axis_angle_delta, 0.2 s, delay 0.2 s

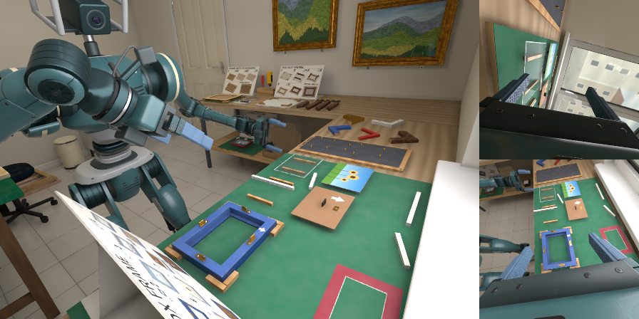R 548 -105 342, 3 74 -67, 100 2 7, 110. L 391 506 114, 99 1 -16, 16 1 99, 110. Base. Camera 917 -372 496, -60 68 -42, 77 63 -9

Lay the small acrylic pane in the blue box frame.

left position: 1.0 -0.7 -0.7; rotation: 0.02 0.00 -1.00 0.5
base: 0.0 0.0 0.0
